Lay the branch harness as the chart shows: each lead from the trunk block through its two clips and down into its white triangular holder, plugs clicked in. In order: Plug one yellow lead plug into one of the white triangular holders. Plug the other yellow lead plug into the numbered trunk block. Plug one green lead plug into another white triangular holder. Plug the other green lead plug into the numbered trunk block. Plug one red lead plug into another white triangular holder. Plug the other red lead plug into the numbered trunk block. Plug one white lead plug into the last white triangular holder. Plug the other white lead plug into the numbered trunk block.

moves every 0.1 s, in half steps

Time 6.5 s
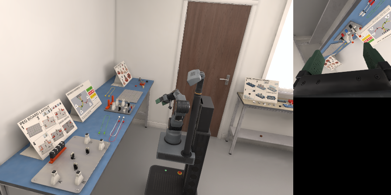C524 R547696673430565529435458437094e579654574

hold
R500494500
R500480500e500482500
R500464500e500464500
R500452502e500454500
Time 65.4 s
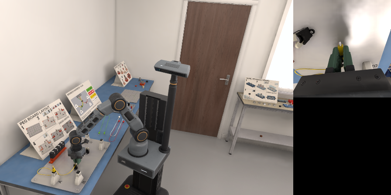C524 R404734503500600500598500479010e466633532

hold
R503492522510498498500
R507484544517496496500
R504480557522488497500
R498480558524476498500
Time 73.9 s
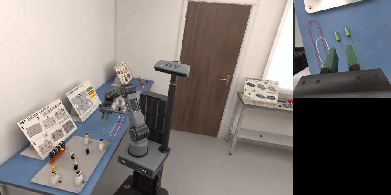C524 R426717616488585449402499522024e476634586

R514560482476464502500
R506536474486480501500
R501516485494492499500
hold
R500500500500500500500
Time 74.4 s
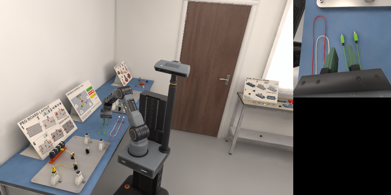C524 R429728614501576435400500499024e471641591

hold
R500512482500498500500
R501530454
R501540444498498500500
R502540456498498500500
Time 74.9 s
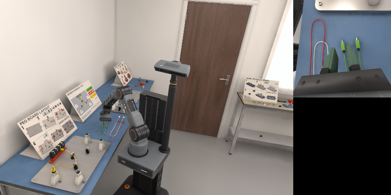C524 R429733606502576435400500498024e470640590

R502540473
R500538484
R500526492
hold
hold
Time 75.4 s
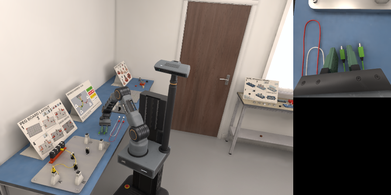C524 R429741602502576435400500497024e467642591

R500498500500500500476
hold
R500500500
hold
hold
hold
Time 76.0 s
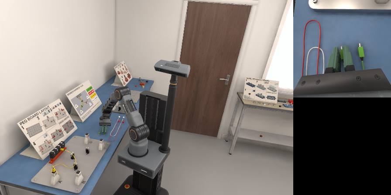C524 R429740602502576435400500497010e467642590

hold
R500476500
R500442500
R497410486511498501500
R492392467521494501500
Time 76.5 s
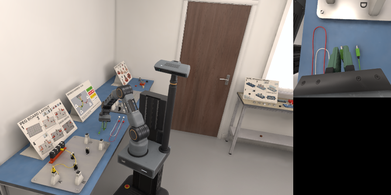C524 R429727600502579439400499496010e472636585

R485390440537490501500
R481400416550486504500
R478412402557484505500
R479418398557484505500
R478430394547482505500
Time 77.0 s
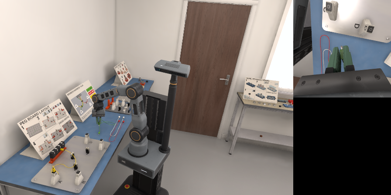C524 R423702577504598482401501483010e491622556

R480442385534482506500
R484456378521482509500
R488466375511482512500
R491478372501482512500
R491488370493482512500
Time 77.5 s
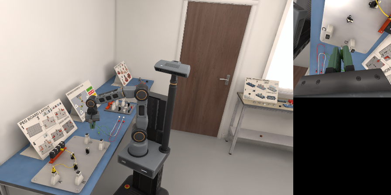C524 R420692547497600497405496469010e503621550

R492496368485482514500
R493500370483482516500
R495504369484482518500
R499506369488480519500
R506510367496480524500
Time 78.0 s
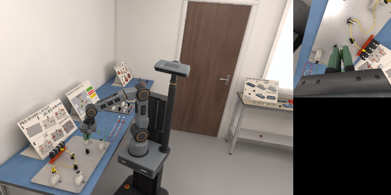C524 R418692509481597485415476453010e503621550

R511514368504482526500
R525524374520484530500
R537534382537486534500
R544544394552488535500
R541548408562492534500
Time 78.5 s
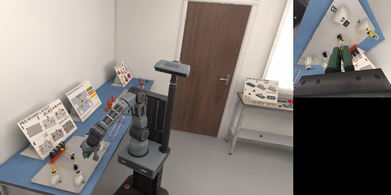C524 R426698480458590505429471436010e495622540

R519552419567496529500
R492552426567498523500
R473548441557500515500
R469538456543502508500
R478522479526502504500
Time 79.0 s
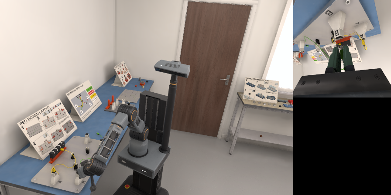C524 R423711462443566550433499426010e483637506

R490510492
hold
hold
hold
hold
hold
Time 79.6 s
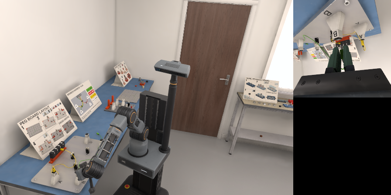C524 R423712462443564551433500426010e482639504

R490504519
R478508538
R476512545
R480516536
R488520519502500500500
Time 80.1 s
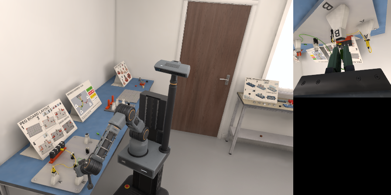C524 R418715470443564551433500426010e481637507

R496522507
R500522502
R500520500
R499520502
R499522502
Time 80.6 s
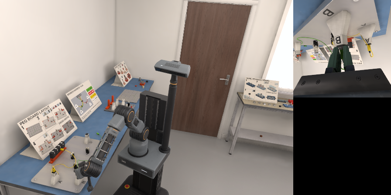C524 R418719470443564552433500426010e479639506

hold
R499516502
hold
hold
R499512502
R499514502
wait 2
R500506502
R500500502
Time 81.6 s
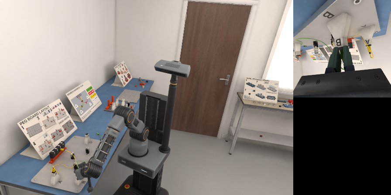C524 R418720470442563552433500426010e479639505

R500498502
hold
R502498500
hold
R502498500500500500514
hold
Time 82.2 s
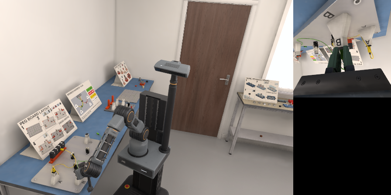C524 R418720470443564551433500426010e479639505

hold
hold
hold
hold
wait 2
R508472492
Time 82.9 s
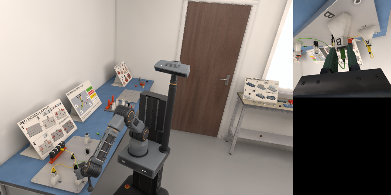C524 R418720470443564551433500426024e479639506

R517444484496502499500
R516432498479506499500
R505442521460512497500
R495460548441516496500
R489478563433520494500
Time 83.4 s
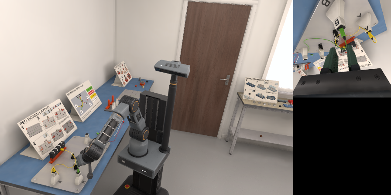C524 R420706475448579532427478436024e485629520

R484488570430524490500
R482490570431528486500
R486490576434534483500
R488490583438540482500
R488492594446548480500
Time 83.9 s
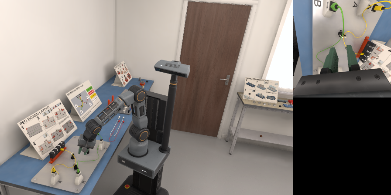C524 R416703496463592492409462481024e495621544

R488492604455556478500
R490494612465562476500
R492496617476568477500
R495498621487572479500
R497500620493574479500
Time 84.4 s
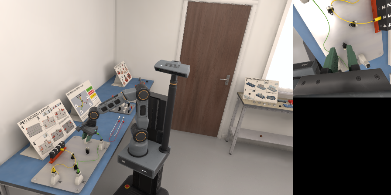C524 R414702527473595486413482545024e503621550

R497502622500574482500
R495502621502574485500
R499506620503576487500
R500508617501576489500
R502512617500576492500
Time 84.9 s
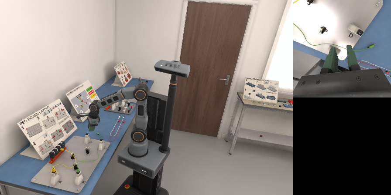C524 R414703559480598500460491591024e502621550

R503516614499576494500
R507524612497578495500
R512530608495576495500
R515540601490576494500
R514548591488576495500
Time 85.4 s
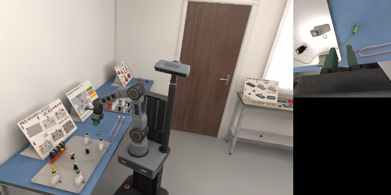C524 R417711587486599504528500596024e494621554

R509564572490574492500
R507574552491570488500
R500574527495560487500
R499564511497544488500
R500538500500524492500
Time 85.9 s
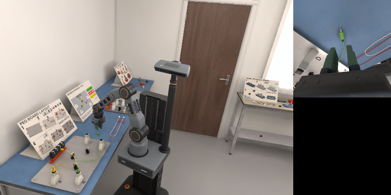C524 R418728597497600502573501569024e479625563

hold
hold
hold
R495526505500496500500
R494550508500492500500
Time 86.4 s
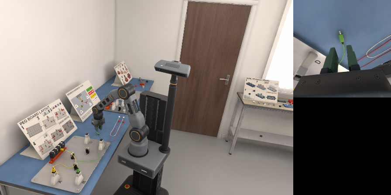C524 R418732597498600503573500569024e477627565

R494556508
R497546505500496500500
R500538502
R500532500
R500518500
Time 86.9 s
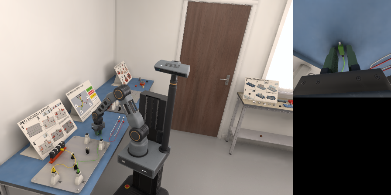C524 R417743598498600503571500571024e469631569

hold
hold
R500500500500500500476
hold
hold
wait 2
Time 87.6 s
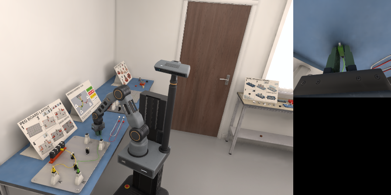C524 R417743598498600503571500571011e469631569

hold
R500494500
R500466500
R497434497
R488406486499502504500
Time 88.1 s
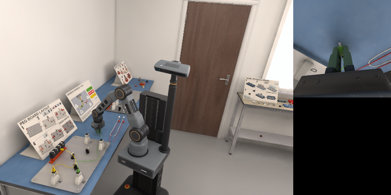C524 R417736598498600503571500571010e473629567

R475394475499506511500
R460396456498510517500
R446408439497512521500
R435418427496512526500
R431424422495514528500
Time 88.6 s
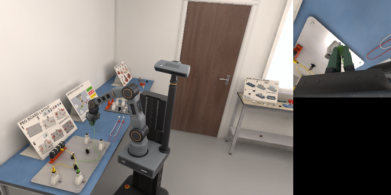C524 R405710585482598502575513564010e485623557

R430426423493514531500
R430426423493514531500
R430424423491514531500
R429424421491512529500
R429426421489512530500
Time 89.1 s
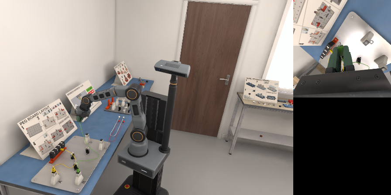C524 R387690565456590500576537553010e489622552

R430428418488512528500
R432430416486512528500
R431432412484510527500
R432436408481510523500
R433438405479508524500
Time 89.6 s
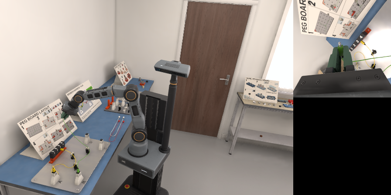C524 R369671542436577495570560539010e485623549

R437442402477506522500
R438444400476506520500
R439448395473506517500
R439452394471504517500
R441452395471502515500
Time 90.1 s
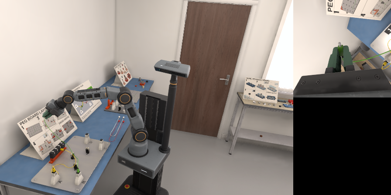C524 R355658518425564485561576521010e474627543

R445456394470502513500
R459474391470506505500
R479500398471508493500
R520542438482510476500
R558578484494510460500
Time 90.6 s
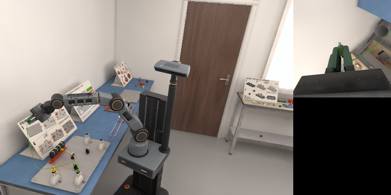C524 R346654491424560474563578497010e463634534

R577594512503510452500
R581600519507510451500
R581602519508512451500
R581600521509512452500
R581600521511514452500
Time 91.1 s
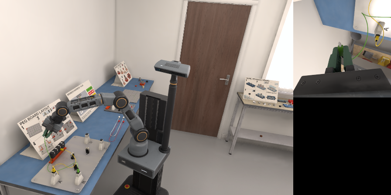C524 R365677494450585482586550492010e469630536

R580602524511514452500
R582600523513514452500
R582600523513514453500
R583598521513512460500
R586594522510510467500
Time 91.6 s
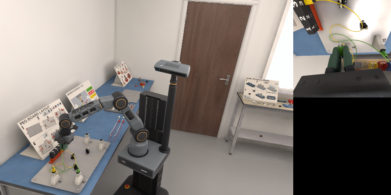C524 R389706500490599496598509482010e468631534

R585584520507506480500
R577574518504504491500
R550562512
R522546505
R506526501
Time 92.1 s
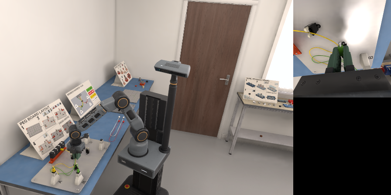C524 R404724504500600500598500479010e470630534

hold
R500500500
hold
hold
hold
R498512500
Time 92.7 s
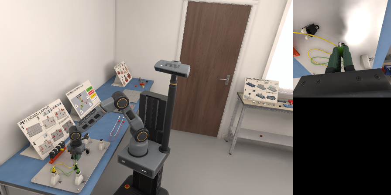C524 R405725504500600500598500479010e469630534

R498524500
R498528500
R500526500
R500524500
R502524500
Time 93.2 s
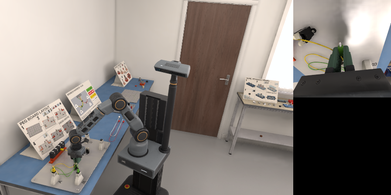C524 R404732504500600500598500479010e466632533

R502514500
R500504500
hold
hold
hold
R503494522510498498500
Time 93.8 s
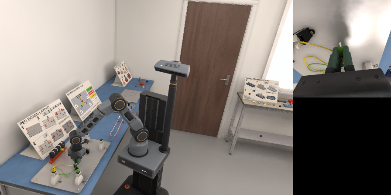C524 R404733504500600500598500479010e466633532

R507486544517496496500
R506482558522490497500
R503482563522484497500
R499482572518480498500
R495480580514478499500
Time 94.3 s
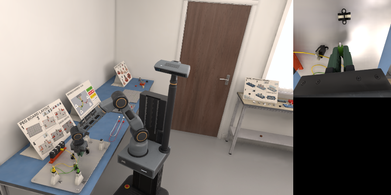C524 R405729519502599517599500489010e468630536

R492482584510474500500
R487486579508466500500
R480490561504454499500
R472490536500442498500
R466492504495436497500
